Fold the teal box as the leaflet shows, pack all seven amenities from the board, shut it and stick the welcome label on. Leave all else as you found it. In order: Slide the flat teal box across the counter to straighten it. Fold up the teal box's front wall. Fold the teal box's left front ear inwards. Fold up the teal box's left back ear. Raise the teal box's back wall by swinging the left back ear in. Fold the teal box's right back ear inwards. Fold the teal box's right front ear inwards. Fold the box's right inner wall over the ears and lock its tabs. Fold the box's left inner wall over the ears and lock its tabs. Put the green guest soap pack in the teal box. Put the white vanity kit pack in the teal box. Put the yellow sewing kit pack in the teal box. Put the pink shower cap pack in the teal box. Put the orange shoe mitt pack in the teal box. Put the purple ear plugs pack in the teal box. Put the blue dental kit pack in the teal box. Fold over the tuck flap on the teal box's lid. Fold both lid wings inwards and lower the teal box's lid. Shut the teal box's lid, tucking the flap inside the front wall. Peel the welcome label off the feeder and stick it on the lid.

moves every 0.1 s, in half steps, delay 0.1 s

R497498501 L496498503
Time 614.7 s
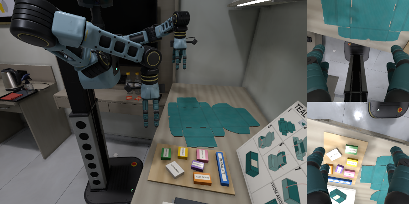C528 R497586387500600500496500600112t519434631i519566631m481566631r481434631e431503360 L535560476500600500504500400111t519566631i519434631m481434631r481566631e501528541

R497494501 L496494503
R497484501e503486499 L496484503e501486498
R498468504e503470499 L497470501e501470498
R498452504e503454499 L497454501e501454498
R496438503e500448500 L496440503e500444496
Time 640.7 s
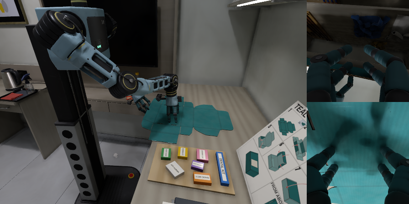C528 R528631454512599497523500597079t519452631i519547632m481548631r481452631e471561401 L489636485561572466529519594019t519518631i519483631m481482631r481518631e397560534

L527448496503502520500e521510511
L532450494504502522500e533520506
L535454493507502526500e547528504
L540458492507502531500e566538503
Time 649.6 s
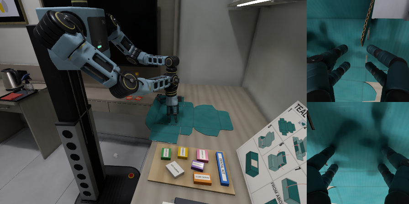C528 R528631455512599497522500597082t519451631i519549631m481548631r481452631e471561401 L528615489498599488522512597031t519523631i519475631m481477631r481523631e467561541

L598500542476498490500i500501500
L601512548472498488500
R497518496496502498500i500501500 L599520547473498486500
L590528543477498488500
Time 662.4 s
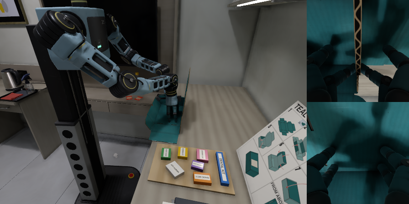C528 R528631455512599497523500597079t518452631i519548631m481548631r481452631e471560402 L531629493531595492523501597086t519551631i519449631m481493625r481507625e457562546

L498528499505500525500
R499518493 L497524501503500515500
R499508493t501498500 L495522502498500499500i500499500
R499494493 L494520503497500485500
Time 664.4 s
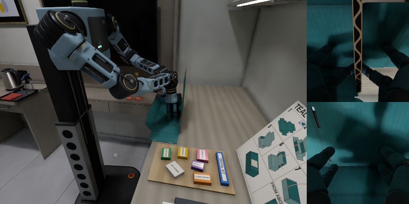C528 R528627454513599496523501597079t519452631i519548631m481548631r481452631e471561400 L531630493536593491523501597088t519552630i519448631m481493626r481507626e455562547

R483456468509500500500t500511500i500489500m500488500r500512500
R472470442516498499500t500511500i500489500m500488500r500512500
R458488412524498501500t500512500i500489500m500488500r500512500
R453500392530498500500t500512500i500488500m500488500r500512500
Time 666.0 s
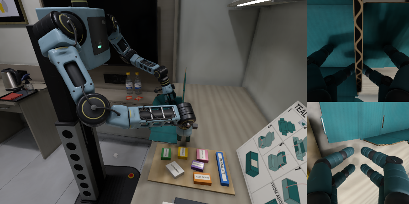C528 R537625406513581557519441579011t519486631i519513630m481513630r481486630e455563357 L530630493536593491523501597088t519553630i519449631m481493626r481508626e455562548

R528506562503500499500
R513504570501500498500
R491504556501500494500
R469500538501498489500
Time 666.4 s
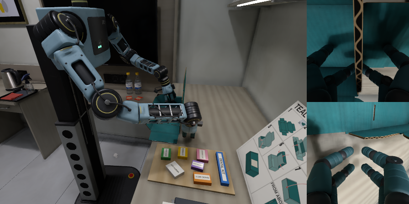C528 R542626416514579559518439577013t519485631i519514631m481514631r481486631e463563365 L530630493536593491523501597088t519553630i519449631m481493626r481508626e455562548

R449500523501496485500
R439498518500494482500
R439500518499492481500
R439500522495490479500
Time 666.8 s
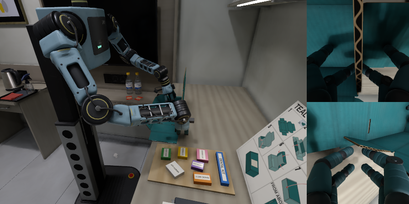C528 R534626420520578560511438578013t519485631i519515631m481514631r481486631e455566362 L530630493536593491523501597088t519553630i519449631m481493626r481508626e455562548

R443504527489482478500
R448506529481476476500
R455508530475472475500
R459508531470472475500
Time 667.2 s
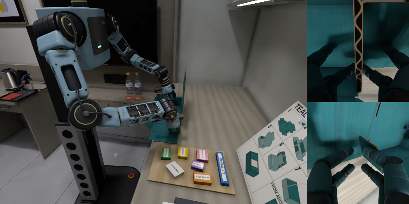C528 R525626424524580556495444583013t519485631i519514631m481514631r481486631e447568358 L530630493536593491523501597088t519553630i519449631m481493626r481508626e455562547

R470504532467470476500
R480502530466470478500
R489500530466470478500
R493500530465474480500m500501500
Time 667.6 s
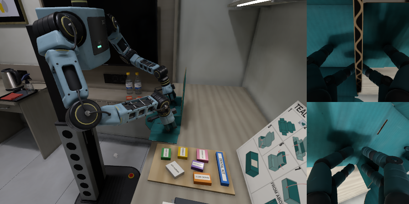C528 R520627429527586544473462589013t519485631i519514631m481513631r481486631e446568358 L530630493536593491523501597088t519553630i519449631m481493626r481508626e455562547

R497500537462482482500
R504498545461492484500m500502500
R509496552462506487500
R516496556465518489500
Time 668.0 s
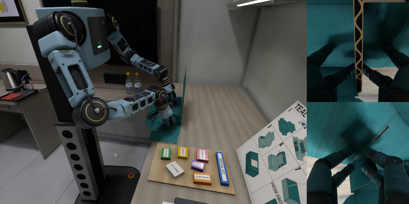C528 R520628435532591528462486591013t519485631i519514631m481513631r481486631e450569363 L530630493536593491523501597088t519553630i519449631m481493626r481508626e455562547

R522496557473530491500
R526498554481538493500m500502501
R527498543492538494500
R525500534496536495500
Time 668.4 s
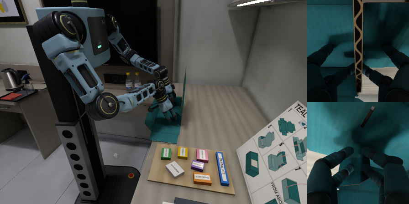C528 R524627443539592508477501597013t519485631i519514631m481514631r481486631e455571377 L530630493536593491523501597088t519553630i519449631m481493626r481508626e455562547

R524500524500532496500
R522500518500528496500m500501500
R517500511m500500499
R509500505501510498500m500499500
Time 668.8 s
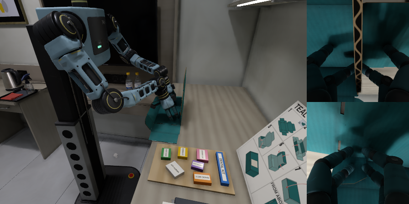C528 R528627447542591500495502600013t519485631i519514631m481516631r481485631e457571387 L530630493536593491523501597088t519553630i519448631m481493626r481508626e455562547

Rm500499500
hold
Rr500500499
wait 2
R486490502t500497500i500504500m500503500r500496500
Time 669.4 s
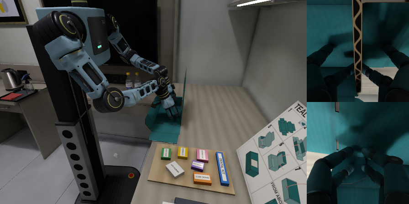C528 R529627448543590499498502600013t519485631i519514631m481515631r481486631e457571389 L531630493536593491523501597088t519552630i519448631m481493626r481507626e455562547

R470476500r500495500
R458458498501502498500i500503500r500495500
R455444495501504498500m500502500
R453436487504508497500r500500501
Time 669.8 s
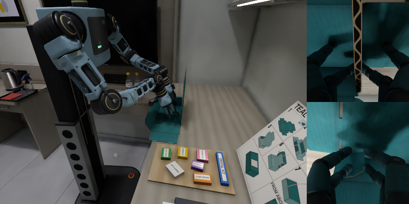C528 R524622448543590499498502600019t519482631i519518631m481517631r481481631e456572387 L531630493536593491523501597088t519552630i519448631m481493626r481507626e455562547

R445438476504512497500
R425454458506514497500
R405474444505516496500r500501500
R390490434505516494500
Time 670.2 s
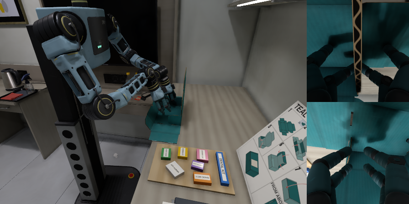C528 R514613443545589499505498600019t519482631i519518631m481518631r481481631e450574381 L531630493536593491523501597088t519552630i519448631m481493626r481507626e455562547

R385500431505516494500
R383510439507516495500
R386522454506516497500
R392540477504514497500
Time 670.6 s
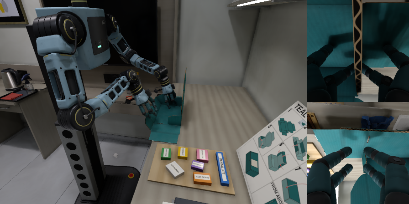C528 R495612432549587499513494599019t519482631i519518631m481518631r481482631e435575368 L530630493536593491523501597088t519553630i519448631m481493626r481507626e455562547

R405556496504512497500
R431570507
R461576506501506498500
R495576502
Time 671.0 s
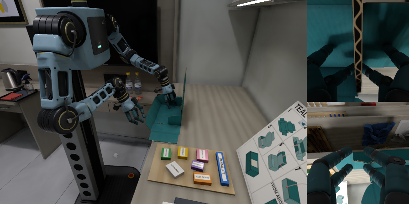C528 R480622431550586497520492598019t519482631i519518631m481518631r481482631e423574363 L530630493536593491523501597088t519553630i519448631m481493626r481507626e455562547

R519568494
R537546490501494503500
R544522485503488504500e533492481
R546502481502476505500
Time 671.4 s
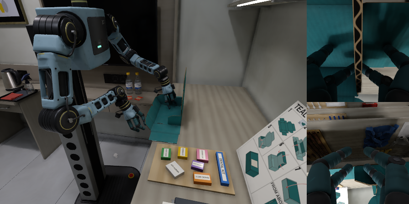C528 R483632430550586497519492598019t519482631i519518631m481518631r481482631e423574364 L530630493536593491523501597088t519553630i519448631m481493626r481507626e455562547

R543492478501466507500
R540486480503458508500
R537484481503454511500
R536482487505454512500
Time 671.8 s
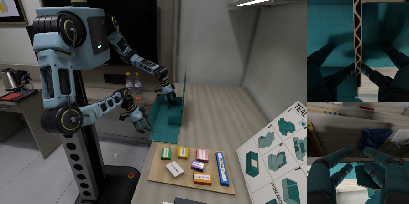C528 R489631427546588508500491600019t519482631i519518631m481519631r481482631e429571357 L530630493536593491523501597088t519553630i519448631m481493626r481507626e455562547

R534482491505456512500m500499499
R534482495507456513500
R535482498510458515500
R539484502516462517500m500499500
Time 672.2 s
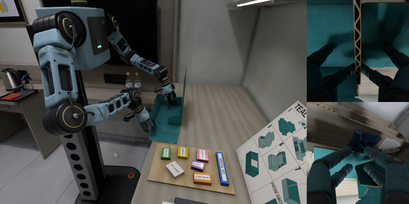C528 R495629426536591521475487596019t519482631i519518631m481518631r481482631e437566350 L530630493536593491523501597088t519553630i519448631m481493626r481507626e455562547

R543486509521472520500
R539486516521490520500
R530488520518508521500
R518490521513522523500
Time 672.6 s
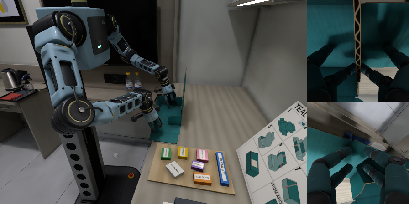C528 R501627427523591535465474590019t519482631i519518631m481517631r481482631e444561347 L530630493536593491523501597088t519553630i519449631m481493626r481507626e455562547

R511494522508532524500
R508494520505536525500
R507496522502538526500m500501500
R514494525500538525500
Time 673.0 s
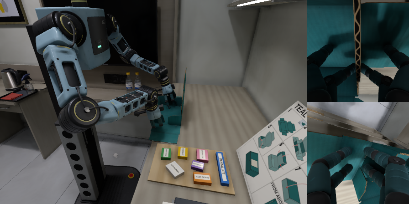C528 R503625431516592537485466593019t519482631i519518631m481517631r481482631e447563351 L530630493536593491523501597088t519553630i519449631m481493626r481507626e455562547

R522494532496536525500m500502501
R530494538492534523500
R534494543488532523500
R527496548484526518500
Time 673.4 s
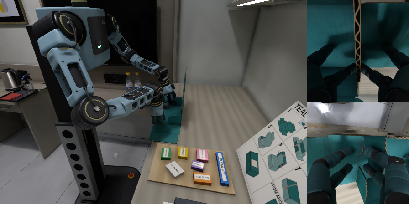C528 R507624436510594532510467594019t519482631i519517631m481518631r481482631e451566359 L530630493536593491523501597088t519553630i519449631m481493626r481507626e455562547

R516498551479518514500
R500502552477510510500m500500499
R493504548478504507500i500502501
R486506540482500504500
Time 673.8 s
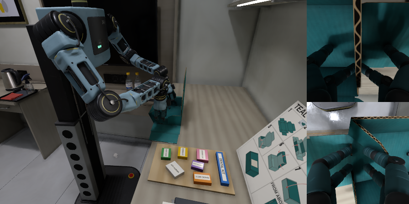C528 R509625444504598520522480595018t519482631i519517631m481518631r481482631e459568371 L530630493536593491523501597088t519553630i519449631m481493626r481507626e455562547

R483508532487500502500
R483510525490500502500i500502501
R484510521493500501500
R488506514i500502500
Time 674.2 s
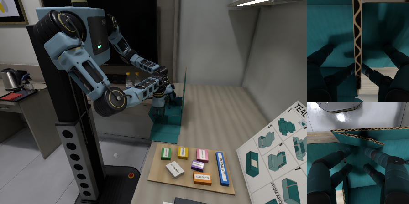C528 R506626449502599512523488597019t519482631i519518631m481518631r481482631e462568379 L530630493536593491523501597088t519553630i519448631m481493626r481507626e455562547

R494502508
hold
hold
hold
